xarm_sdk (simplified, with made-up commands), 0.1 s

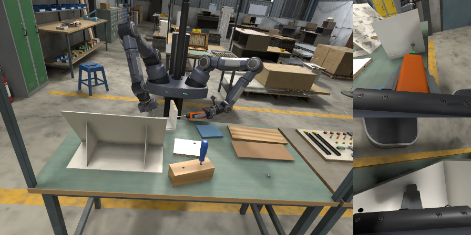R 411 -143 31, -7 42 -90, 0 91 42, 0. L 372 123 47, 24 -93 -27, -93 -15 -34, 42. Base. Camera 1531 -94 682, -87 7 -49, 2 99 11
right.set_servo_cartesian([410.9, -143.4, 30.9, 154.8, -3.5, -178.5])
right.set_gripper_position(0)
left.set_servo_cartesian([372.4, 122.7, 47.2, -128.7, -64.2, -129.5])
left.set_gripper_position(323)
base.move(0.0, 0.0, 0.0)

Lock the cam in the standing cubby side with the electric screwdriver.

right.set_servo_cartesian([411.0, -142.6, 16.9, 155.2, -3.9, -178.7])
left.set_servo_cartesian([373.7, 112.9, 47.9, -128.6, -64.4, -129.9])
left.set_gripper_position(246)
base.move(0.0, 0.1, 0.0)
